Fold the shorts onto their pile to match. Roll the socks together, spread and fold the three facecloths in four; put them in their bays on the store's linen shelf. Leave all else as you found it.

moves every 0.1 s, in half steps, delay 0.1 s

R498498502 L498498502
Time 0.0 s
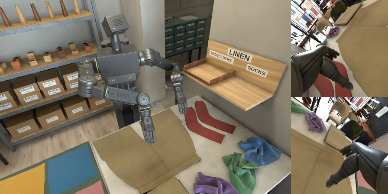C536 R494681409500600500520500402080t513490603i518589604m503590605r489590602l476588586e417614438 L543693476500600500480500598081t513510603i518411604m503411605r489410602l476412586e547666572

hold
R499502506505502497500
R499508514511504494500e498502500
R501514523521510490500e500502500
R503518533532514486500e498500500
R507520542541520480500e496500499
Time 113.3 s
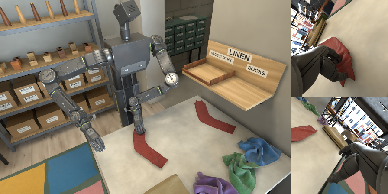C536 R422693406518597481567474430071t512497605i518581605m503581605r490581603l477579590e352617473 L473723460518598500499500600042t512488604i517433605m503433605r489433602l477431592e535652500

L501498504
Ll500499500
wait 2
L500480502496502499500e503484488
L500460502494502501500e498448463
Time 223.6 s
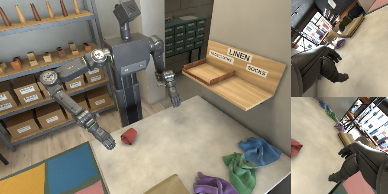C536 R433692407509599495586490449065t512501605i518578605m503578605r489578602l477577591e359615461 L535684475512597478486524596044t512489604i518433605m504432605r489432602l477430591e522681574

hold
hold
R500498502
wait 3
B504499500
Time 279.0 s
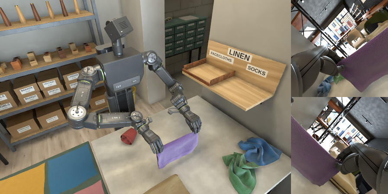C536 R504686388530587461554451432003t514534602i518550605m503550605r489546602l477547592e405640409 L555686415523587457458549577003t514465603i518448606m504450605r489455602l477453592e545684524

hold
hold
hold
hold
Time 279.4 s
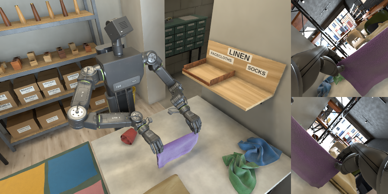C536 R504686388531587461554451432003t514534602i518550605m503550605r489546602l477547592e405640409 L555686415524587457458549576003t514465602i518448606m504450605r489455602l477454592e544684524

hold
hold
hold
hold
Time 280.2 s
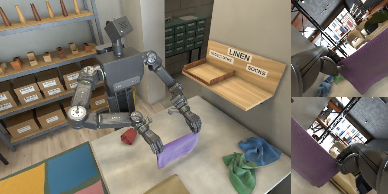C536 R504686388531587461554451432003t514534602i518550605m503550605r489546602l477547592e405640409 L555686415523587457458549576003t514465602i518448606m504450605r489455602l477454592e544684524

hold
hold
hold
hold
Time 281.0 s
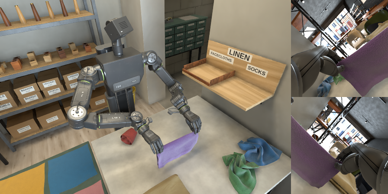C536 R504686388531587461554451432003t514534602i518550605m503550605r489546602l477547592e405640409 L555686415523587457458549576003t514465602i518448606m504450605r489455602l477454592e544684524

hold
hold
hold
hold
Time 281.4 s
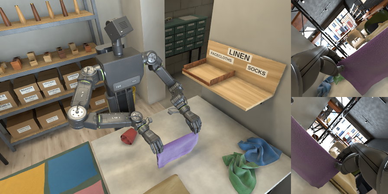C536 R504686388531587461554451432003t514534602i518550605m503550605r489546602l477547592e405640409 L555686415523587457458549576003t514465602i518448606m504450605r489455602l477454592e544684524

hold
R499510504497500497500 L498512502497500497500
R497524503493500494500e503518505 L498526502493500496500
R496542507492500492500e502532509 L495542505491500496500
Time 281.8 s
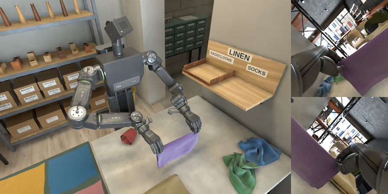C536 R504686388531587461554450432003t514534602i518550605m503550605r489546602l477547592e405641409 L555686415524587456459550576003t514465602i518448606m504450605r489455602l477454592e544684524

R495550513492500492500e502536511 L494552509489502495500
R491554521e502536511 L490556516
R486554528 L486556526495502497500
R480552535498500498500 L480552535
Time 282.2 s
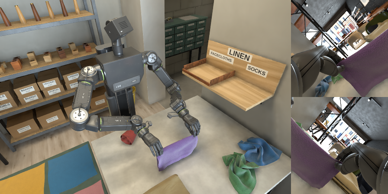C536 R504693389534584457552445434003t514535602i518550605m503550605r489546602l477547592e405646411 L554694416525584452460554574003t514465602i518448606m504450605r489455602l477454592e541687528

R476552542 L476550542498502498500
R474548545 L473548547498504500500
R473548549498500500500 L472546551
R473546549 L474544552498504500500
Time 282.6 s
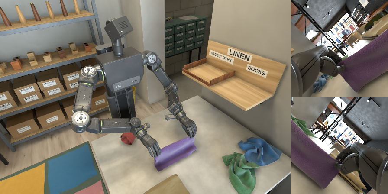C536 R500703396535583457551445435003t514535602i518550605m503550605r489546602l477547592e403653413 L550703423526583450462556574003t514465602i518448606m504450605r489455602l477454592e536691538

R473544549e493528513 L475544550
R473542547 L475542548500502500500
R473542547 L474542545502502500500
R473540547502500500500 L473540547
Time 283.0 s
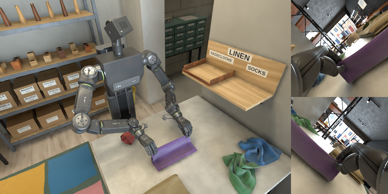C536 R496710403535583456551444435003t514535602i518550605m503550605r489546602l477547592e402658416 L546710431525583449463556574003t514465602i518448606m504450605r489455602l477454592e531692547

R473540549 L473538549502502500500e478500546
R473536549e480542526 L472536551e477498548
R473534549e474548533 L473534549502502500500
R476528544502500500500e472546533 L476528544
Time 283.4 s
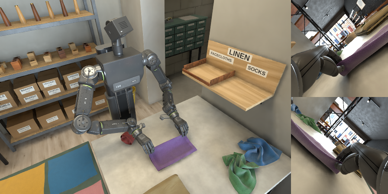C536 R492716410535583457552445435003t514535602i518550605m503550605r489546602l477547592e400662418 L543716437524583450463555575003t514465602i518448606m504450605r489455602l477454592e528692552

R480520535e478536528 L480522535
R487512522
hold
hold
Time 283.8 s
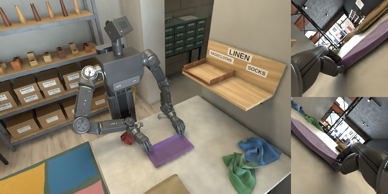C536 R489720416535584458552445434003t514535602i518550605m503550605r489546602l477547592e396668423 L539720443524584450464555575003t514465602i518448606m504450605r489455602l477454592e525692558

R500500502
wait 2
L499498504
Re494508507 L499500504
R498500502498500502500t500502500i500495499m500499500r500502500l500502500 Lt499497499i499506498m500503499r500498500l500498500
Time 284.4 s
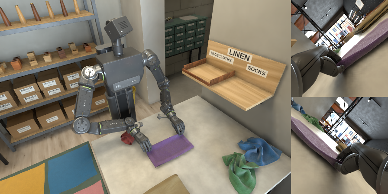C536 R489720416535584458552445434003t514535602i518550605m503550605r489546602l477547592e396669423 L539720444524584451464555575003t514465602i518448606m504450605r489455602l477454592e525692558

R497500503t499495502i500500499m500502500r500506500l500506500e489516514 L497500503t499504501i499502499m499500500r500494500l500495500
Rt499487502i500507500m500508500r500512500l500512500e491516514 L497498505t498514502i500494499m500492500r500488500l499488500
R497500503t499492502i500503500m500503500r500506500l500506500 L497498505500502500500t499509502i500499500m500498500r500494500l500495500
R497498503t500489501i500507500m500506500r500508500l500507500e491514514 Lt499512501i500493500m500493500r500492500l500493500
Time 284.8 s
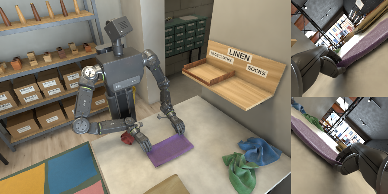C536 R489720417534584457552445435017t513525604i518555605m503555605r489555602l477556592e395671425 L539720444524584451464555575016t513474604i518446605m503445605r489446602l477445592e524692559

Rt500492500i500506500m500505500r500506500l500507500e491512514 Lt500508500i500494500m500494500r500493500l500492500
R500498502500500500500t500494500 Lt500506500
R500500502
hold
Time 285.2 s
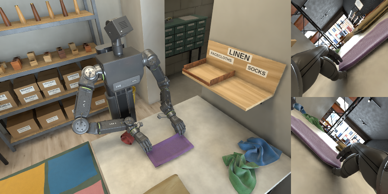C536 R489720417534584457552445435030t513518604i518560605m503560605r489561602l477563592e393673427 L539720444523584450464555576030t512482604i518440605m503439605r489439602l477438592e525691559

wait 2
R488490516503498503500t500499500i500502500m500502500r500502500l500502500e484504507 L492490519504500501500t500502500i500498500m500498500r500498500l500498500
R478480528509494506500t500498500i500503500m500503500r500503500l500503500e469502510 L486482536506502501500l500497500
R477466532512488511500t500496500i500504500m500504500r500504500l500504500e461490500 L483474548507504504500t500503500i500497500m500497500r500497500
R482458525513480513500t500497500i500502500m500502500r500502500l500502500e466472486 L485466548507506504500l500498500
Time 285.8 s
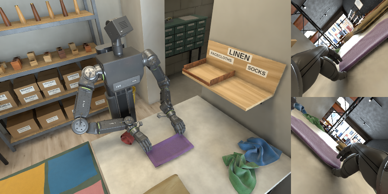C536 R487719419533585460554448434033t512516604i518563605m503563605r489563603l477565592e390673428 L538719447523585452464553577033t512483604i518438605m503438605r489437603l477435592e526689563

R493450515513472515500t500496500i500504500m500504500r500504500l500504500e473454472 L493462540507506504500t500502500i500498500
R501448504511468515500i500502500m500502500r500502500l500502500e479442463 L499460533509506504500m500499500r500499500l500499500
R508446500511464515500t500496500i500504500m500505500r500505500l500504500 L507460526510508502500
R515446499511462515500t500498500i500502500m500502500r500502500l500502500 L509458523508508502500t500501500i500499500m500499500r500499500l500499500
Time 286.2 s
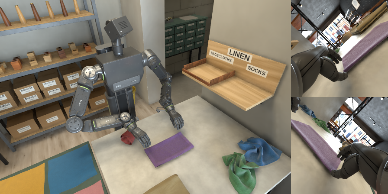C536 R486711422530590470568457440041t512512604i518566605m503566605r489567603l476569592e386665423 L537713454519587455466549580037t512485604i518436605m503436605r489436603l476434592e534684567

R516450500511462515500t500495500i500505500m500505500r500505500l501504500 L514460521508508502500
R518454500511462515500t500498500i500502500m500502500r500502500l501502500 L516462520507508504500t500501500m500499500r500499500l500499500
R520464500511462515500t500495500i500505500m500505500r500505500l501503500 L516466520507508504500
R523472499511462515500t500498500i500502500m500502500r500502500 L514468519507508504500t500501500i500499500r500499500
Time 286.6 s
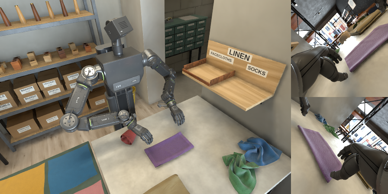C536 R488704422528594482582467453049t512509604i518570605m503571605r489571603l477573592e386655417 L539707457516589458469545584039t512486604i518435605m503435605r489435602l476433592e542676569

R523482499509462514500t501496500i500504500m500503500r500503500l500503499 L514472521506508501500
R525490499505460513500 L512476521506508501500m500499500l500499499
R525496499503460515500t500497500m500503500r500503500l499503499 L511478523504508501500
R529498498501460513500i500502500 L511480523504506501500t501501500r500499500
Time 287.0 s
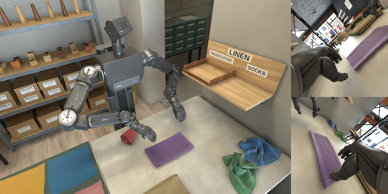C536 R492702422522597492593476471056t513505604i518574605m503574605r489574603l477576591e391646412 L541703460513591461472541587040t512487604i518434605m503434605r489434602l476432592e549669571

R532498495499460512500t500498500e557434474 L511480523504506501500
R536498496499460512500t500498500i500502500m500502500r500502500l500501500 L512482521504506501500i500499500l500499500
R538500494499460512500 L512482521504506501500t500501500
R541502493499460512500t500498500i500502500l500501499 L512484521504508501500m500499500
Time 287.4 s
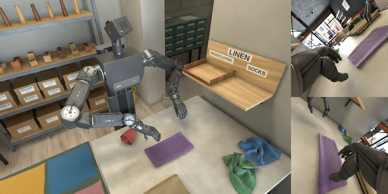C536 R497702422516599496598483493061t513503604i518576605m503576605r489577603l476578591e400635408 L543700464511592462475539588041t513488604i518434605m503434605r489433602l476431591e553661574

R543504491499460514500 L511484523504508501500
R544504487499460514500t500498500m500502500r500502500l500502499 L511486523504508501500r500499500
R549506482497462514500e598448509 L511488523504506501500
R554506479497464512500t500498500i500501500e570514509 L512488521504506501500t500501500i500499500l501499500
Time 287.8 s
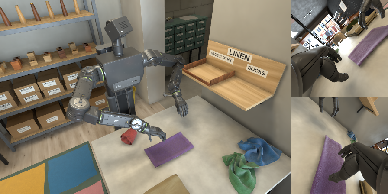C536 R504703421509600500598491516064t513501604i518578605m503578605r489578603l477577591e418620408 L545698467509593464478537590042t513488604i518433605m503433605r489433602l476431591e557652576

R555510483499462512500t500499500 L510490521504506501500
R551512491502460511500t500499500i499502500m500501500r500501499l500503499 L508492518504506501500e518446504
R542512493502466509500l500503499 L507494516504506501500e512456503
R533510497501474506500 L505496513e508466502
